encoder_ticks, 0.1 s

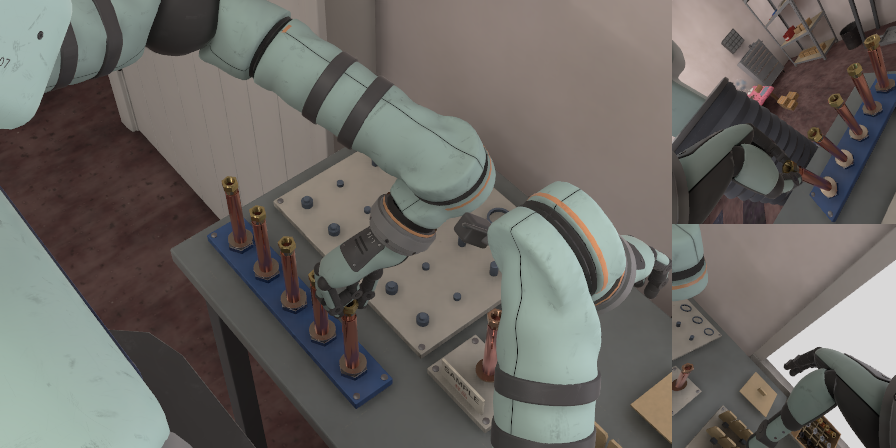R joints 31 13 -18 121 62 -142 86, 449 -131 269, 0 0 -100, 100 0 0, 81, tips 13 -10 103, 18 89 104, 3 90 105. L joints 68 28 -85 81 141 -115 -92, 348 90 120, 0 -1 -100, 97 -25 0, 4, tips 14 -28 104, 13 -52 105, 6 -37 52. Torso joints 377. Base. Camera 2 -404 998, 35 52 -78, 79 -61 -4
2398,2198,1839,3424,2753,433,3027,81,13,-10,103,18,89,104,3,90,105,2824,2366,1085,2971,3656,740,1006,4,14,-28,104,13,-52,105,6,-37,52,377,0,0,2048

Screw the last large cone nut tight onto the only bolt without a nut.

2398,2198,1839,3424,2753,434,3027,81,13,-10,103,18,89,104,3,90,105,2855,2311,1043,2992,3632,607,889,0,14,-38,101,15,-42,102,6,-37,52,377,0,0,2048
